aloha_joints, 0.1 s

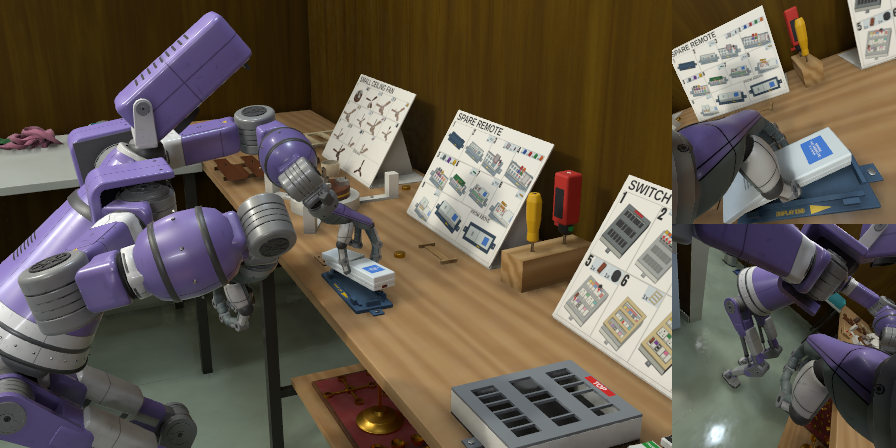R joints 128 125 -76 115 134 -114 -96, 168 -439 138, 0 0 -100, -17 99 0, 0, tips 18 41 104, 21 51 106, 6 44 66, -10 42 58. L joints 132 9 -99 104 57 -84 117, 519 -105 59, 4 -21 -98, -97 -23 1, 48, tips 15 -11 125, 24 -75 125, 6 -75 126, -10 -43 56. Torso joints 289. Base. Camera -75 -1527 696, 34 88 -34, 93 -37 -3
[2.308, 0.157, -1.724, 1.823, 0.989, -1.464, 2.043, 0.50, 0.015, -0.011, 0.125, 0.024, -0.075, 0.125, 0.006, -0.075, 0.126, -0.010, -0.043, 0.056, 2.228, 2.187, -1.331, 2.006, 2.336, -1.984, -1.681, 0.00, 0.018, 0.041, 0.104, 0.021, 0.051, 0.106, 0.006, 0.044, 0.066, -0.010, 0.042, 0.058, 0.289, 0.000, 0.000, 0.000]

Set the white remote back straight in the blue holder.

[2.302, 0.194, -1.721, 1.862, 0.973, -1.393, 1.947, 0.35, 0.015, -0.036, 0.121, 0.023, -0.063, 0.123, 0.006, -0.062, 0.122, -0.010, -0.044, 0.056, 2.228, 2.187, -1.331, 2.007, 2.335, -1.984, -1.680, 0.00, 0.021, 0.056, 0.094, 0.024, 0.037, 0.096, 0.006, 0.044, 0.063, -0.010, 0.043, 0.056, 0.289, 0.000, 0.000, 0.000]
